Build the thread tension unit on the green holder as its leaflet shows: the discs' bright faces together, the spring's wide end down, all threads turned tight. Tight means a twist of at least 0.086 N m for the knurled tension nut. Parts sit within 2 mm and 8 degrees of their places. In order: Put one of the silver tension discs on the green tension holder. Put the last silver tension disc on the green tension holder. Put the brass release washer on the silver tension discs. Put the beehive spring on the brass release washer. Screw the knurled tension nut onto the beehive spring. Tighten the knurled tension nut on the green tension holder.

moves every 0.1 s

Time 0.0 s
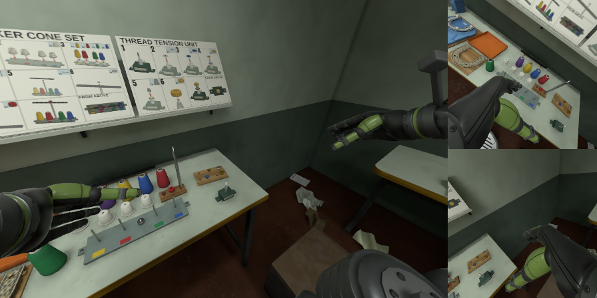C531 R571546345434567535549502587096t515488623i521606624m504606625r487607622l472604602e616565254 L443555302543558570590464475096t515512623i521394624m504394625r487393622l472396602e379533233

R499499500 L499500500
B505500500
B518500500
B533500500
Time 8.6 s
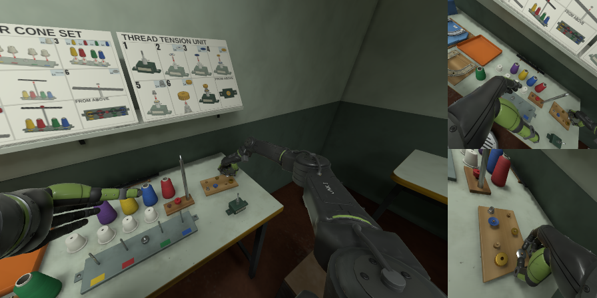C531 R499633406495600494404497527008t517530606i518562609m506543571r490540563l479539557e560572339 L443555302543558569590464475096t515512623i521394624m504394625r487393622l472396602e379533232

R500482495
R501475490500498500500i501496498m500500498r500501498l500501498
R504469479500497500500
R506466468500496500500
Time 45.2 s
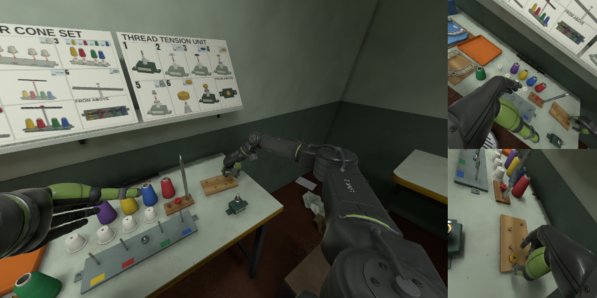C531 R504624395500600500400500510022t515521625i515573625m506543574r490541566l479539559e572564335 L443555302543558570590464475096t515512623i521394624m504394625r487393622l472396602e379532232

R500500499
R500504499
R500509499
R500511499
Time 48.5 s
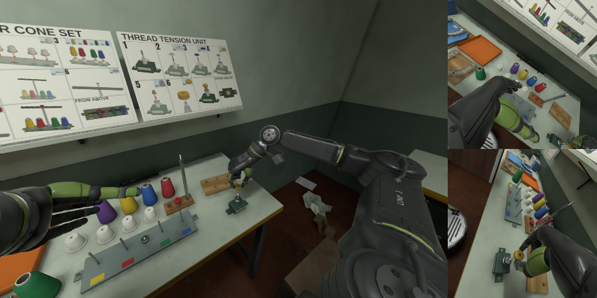C531 R509604358500600500401500484010t515529624i515564625m506544565r490542558l479541553e593560321 L443555302543558569590464475096t515512623i521394624m504394625r487393622l472396602e379532232

hold
R500504500
R500510500
R500511500
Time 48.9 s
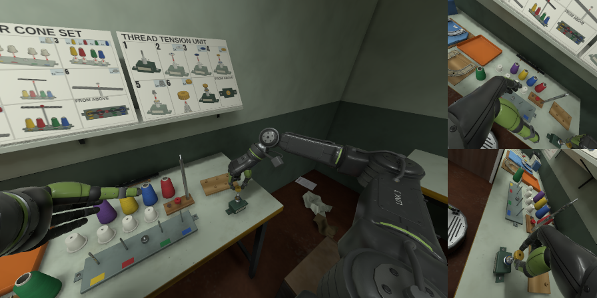C531 R509608359500600500401500484010t515529624i515564625m506544565r490542558l479541553e593560321 L443555302543558569590464475096t515512623i521394624m504394625r487393622l472396602e379532232

R501509500
R501507499
R500504499
R499501499
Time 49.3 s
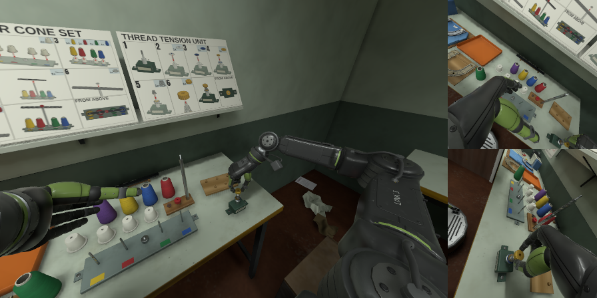C531 R509611359500600500401500484010t515529624i515564625m506544565r490542558l479541553e593560321 L443555302543558569590464475096t515512623i521394624m504394625r487393622l472396602e379532232

hold
hold
R500500499
R500501499
R500501498
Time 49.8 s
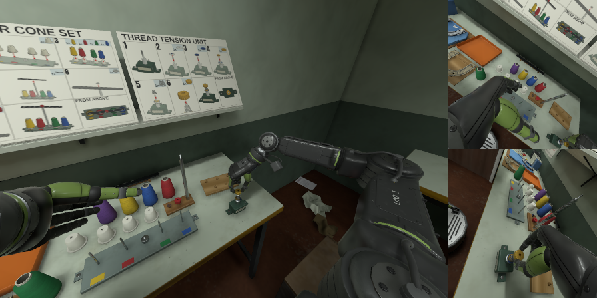C531 R509611359500600500401500484010t515529624i515564625m506544565r490542558l479541553e593561321 L443555302543558569590464475096t515512623i521394624m504394625r487393622l472396602e379532232

R500501498
R500502499
R500502499
R500502499
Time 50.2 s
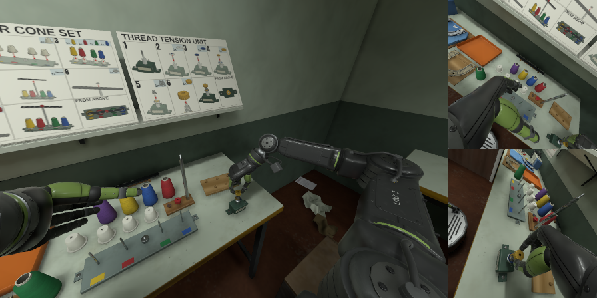C531 R509613359500600500401500484010t515529624i515564625m506544565r490542558l479541553e593561321 L443555302543558569590464475096t515512623i521394624m504394625r487393622l472396602e379532232

R500502499
hold
hold
R499499499500507500500
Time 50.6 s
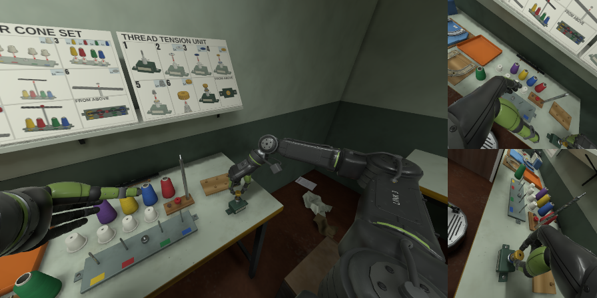C531 R509613359500600500401500484010t515529624i515564625m506544565r490542558l479541553e593561321 L443555302543558570590464475096t515512623i521394624m504394625r487393622l472396602e379532232

R499499499500514500500
R500499498500517500500
R500499499500518500500
R500500499500518500500
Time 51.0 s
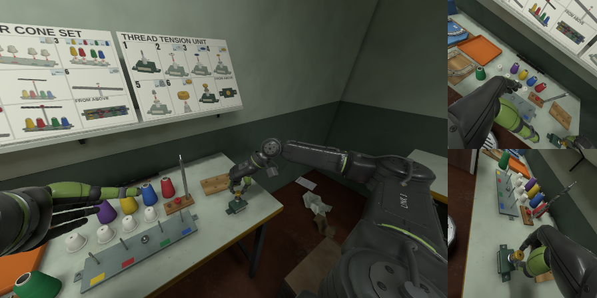C531 R509613359500600500400500508010t515529624i515564625m506544565r490542558l479541553e596561318 L443555302543558569590464475096t515512623i521394624m504394625r487393622l472396602e379532232

R500500499500517500500
R500499499500515500500
R500500499500512500500t501505499i501495499
R500500498500507499500t500502500i500498500
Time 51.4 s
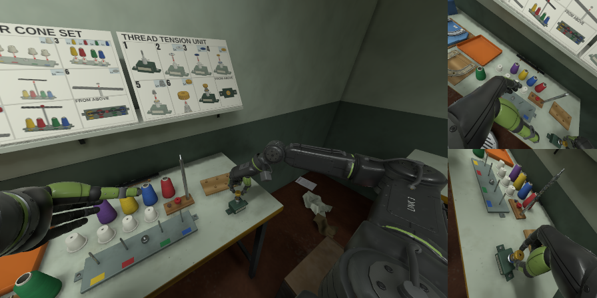C531 R509613359499600500405499530010t515529624i515564625m506544565r490542558l479541553e599561315 L443555302543558570590464475096t515512623i521394624m504394625r487393622l472396602e379532232

R501500498t500499500i500501500
Rt500497500i500503500
R502500498t500494500i500504500
R504499498t500491500i500508500m500499503r500498503l500498502
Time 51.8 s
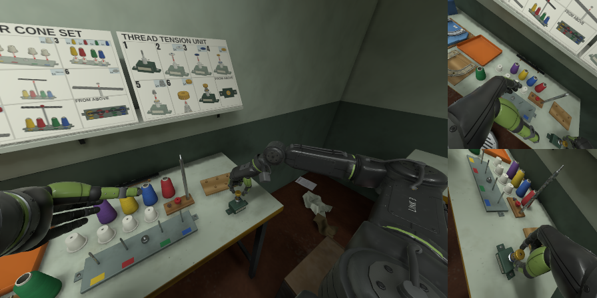C531 R510614359500600500405500532015t514527624i515569626m506544565r490542558l479541553e599561315 L443555302543558569590464475096t515512623i521394624m504394625r487393622l472396602e379532232

R505498497i500508500m500500506r500497504l500499504
R505498496t501496500i500507499m500499507r500499506l500499503
R506499497i500502500m500500506
R507499503i500499500r500501503l500500502
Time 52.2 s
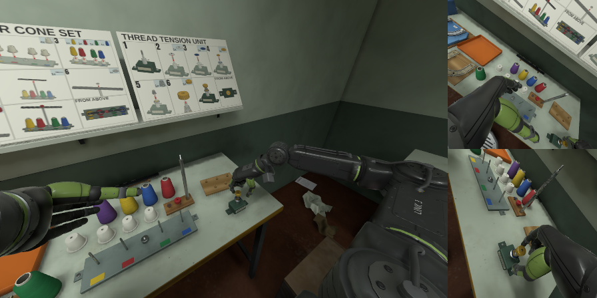C531 R512614358500600500405500532025t515520624i515578625m506544571r490540563l478540556e601561312 L443555302543558569590464475096t515512623i521394624m504394625r487393622l472396602e379532232

R508499507i500496500m500500502r500500502
R510499507i500494500r500500502
R511499503i500493500l501500502
R510499496
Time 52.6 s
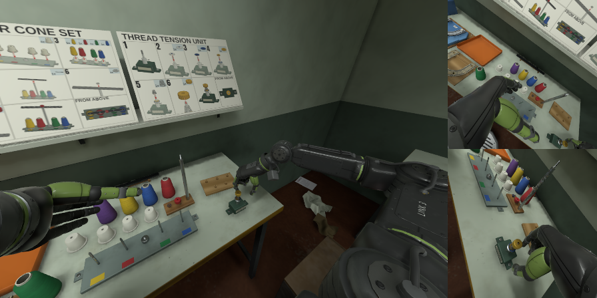C531 R517614361500600500405500532025t515520624i514577626m506543574r490540566l478540558e602561311 L443555302543558569590464475096t515512623i521394624m504394625r487393622l472396602e379532232

R507499491i501495499
R503499487i501496499l500499501
R499499483
R494499481
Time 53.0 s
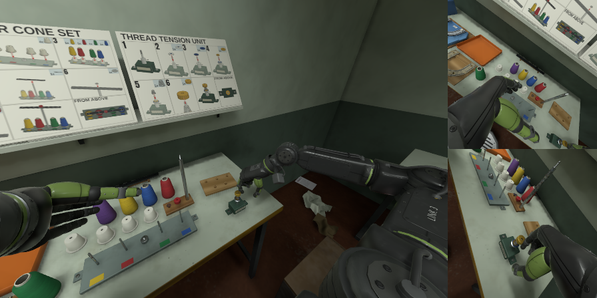C531 R519614357500600500406500533021t515520625i515569624m506543574r490540566l478539560e604561307 L443555302542558569590464475096t515512623i521394624m504394625r487393622l472396602e379532232

R490499484i501503501
R487500491i501506502
R487500497i500507502
R489499503i500506501
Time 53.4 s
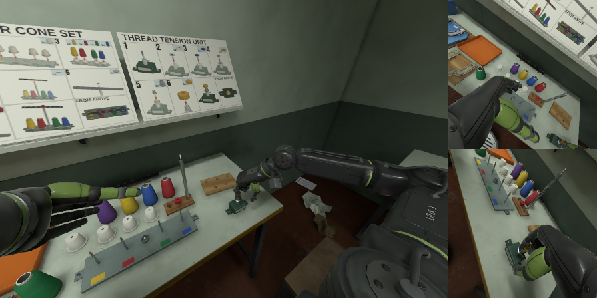C531 R515614353500600500405500532023t515520625i516572626m506543574r490540566l478539560e604561309 L443555302543558570590464475096t515512623i521394624m504394625r487393622l472396602e379532232

R491499507i499505500
R495499511i499504500
R499499513
R504499514
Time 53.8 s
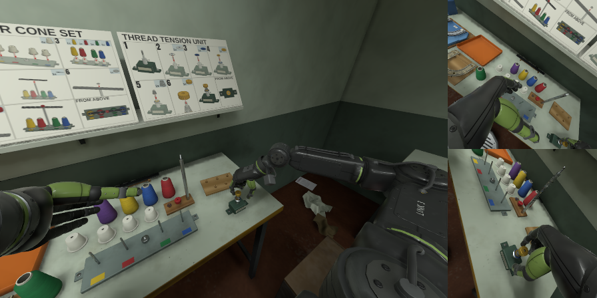C531 R512614357500600500405500532026t515520624i516579626m506543574r490540566l478539560e601561312 L443555302542558570590464475096t515512623i521394624m504394625r487393622l472396602e379532232

R508499512i499498499
R510499507i499496499
R511499501i499496499
R510498495i500496500
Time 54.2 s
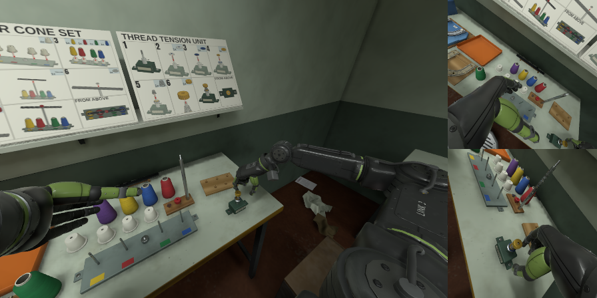C531 R516614360500600500405500532026t515520624i514577625m506543574r490540566l478539560e602561311 L443555302542558569590464475096t515512623i521394624m504394625r487393622l472396602e379532232

R507499491
R504499487i501495500
R500499484
R494500481i502496500
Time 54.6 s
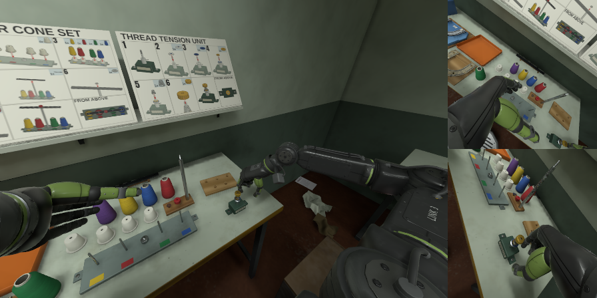C531 R519614357500600501406500534023t515520624i514572625m506543574r490540566l478539560e604560306 L443555302542558569590464475096t515512623i521394624m504394625r487393622l472396602e379532231

R488500481
R486499489i501506501
R486500496i500507501
R489500503i500506501
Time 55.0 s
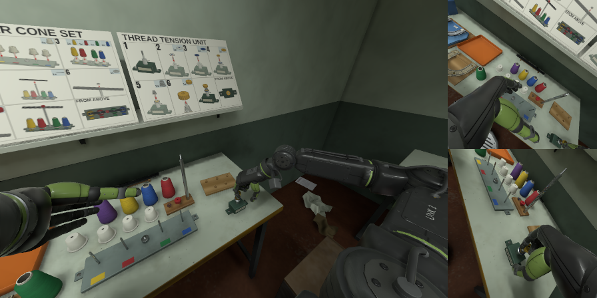C531 R515614353500600500405500532023t515520625i516572625m506543574r490540566l478539560e604561309 L443555302543558570590464475096t515512623i521394624m504394625r487393622l472396602e379532232

R492499508i499505500
R496499511
R499499512
R500499508
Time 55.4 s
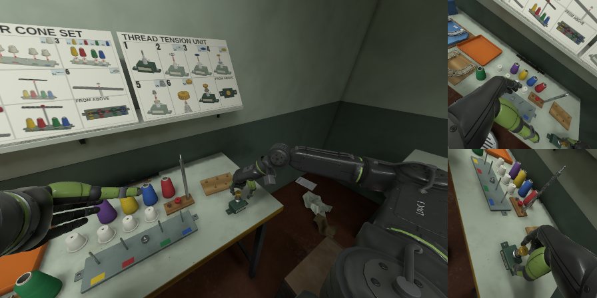C531 R512614357500600500405500532026t515520624i516579625m506543574r490540566l478539560e601561312 L443555302542558570590464475096t515512623i521394624m504394625r487393622l472396602e379532232

R501499503i499497500
hold
Ri499496500
Ri500495500
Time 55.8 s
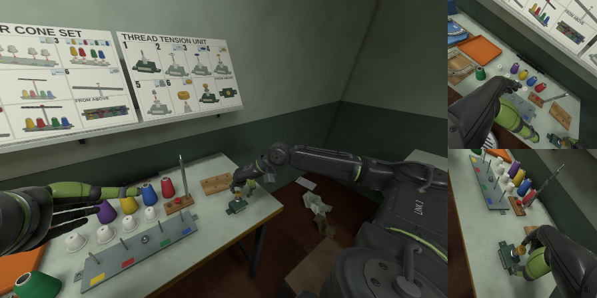C531 R513614358500600500405500532026t515520624i515579626m506543574r490540566l478539560e601561312 L443555302543558569590464475096t515512623i521394624m504394625r487393622l472396602e379532232

Ri500494500
Ri500493500
R502499501
R506498506i501492499
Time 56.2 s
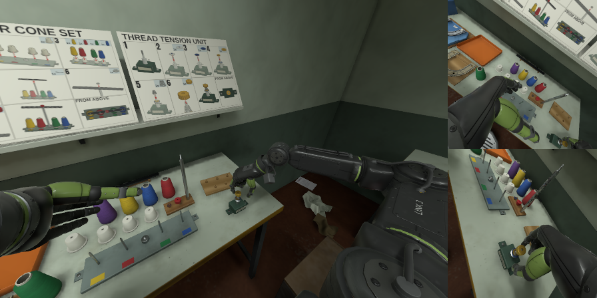C531 R513614358500600500405500532026t515520624i514578626m506543574r490540566l478539560e601561312 L443555302543558569590464475096t515512623i521394624m504394625r487393622l472396602e380532232

R509498507
R511499504i501491499
R511499498i501492499
R509499493
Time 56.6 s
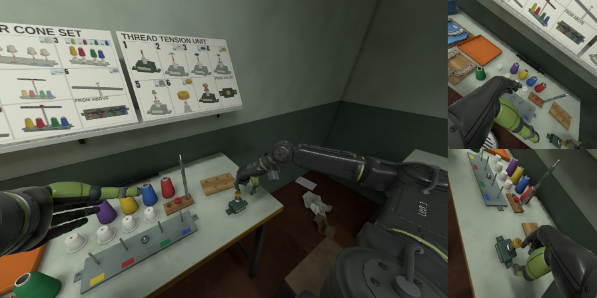C531 R517614360500600500405500533024t515520624i514573625m506543574r490540566l478539560e602561310 L443555302543558569590464475096t515512623i521394624m504394625r487393622l472396602e379532232

R506499488
R502499485i501498499
R497499484
R492499485i501504501
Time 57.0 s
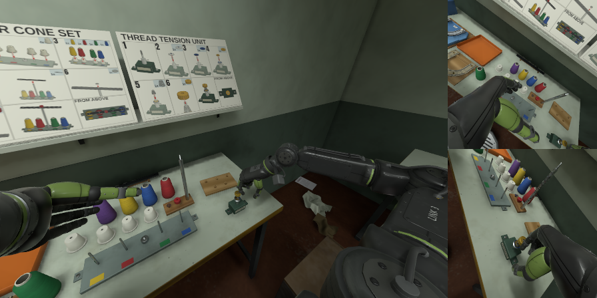C531 R519614356500600500406500533020t515520625i515567624m506543574r490540566l478539560e604560307 L443555302542558569590464475096t515512623i521394624m504394625r487393622l472396602e379532232

R489499488i500506501
R488500493i500508502
R488500499i500508501
R489499505i499508501
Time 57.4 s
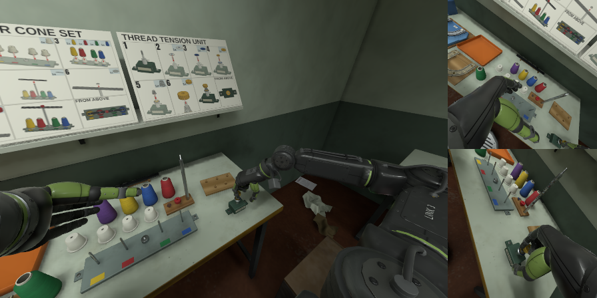C531 R514614353500600500405500532023t515520625i516572625m506543574r490540566l478539560e603561309 L443555302543558570590464475096t515512623i521394624m504394625r487393622l472396602e379532232

R493499509i499505500
R497499512
R502499513
R506499513i499498500
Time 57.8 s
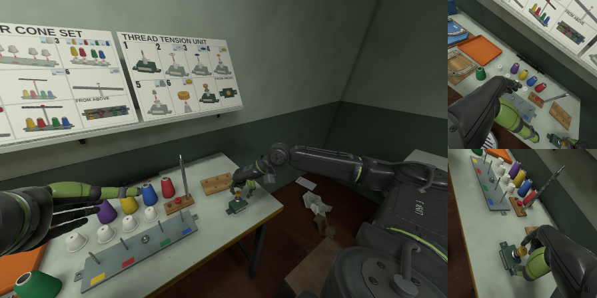C531 R513614358500600500405500532026t515520624i516579625m506543574r490540566l478539560e601561312 L443555302543558570590464475096t515512623i521394624m504394625r487393622l472396602e379532232

R509499509i499497500
R511499504i499495500
R511499499
R509499494i500495500
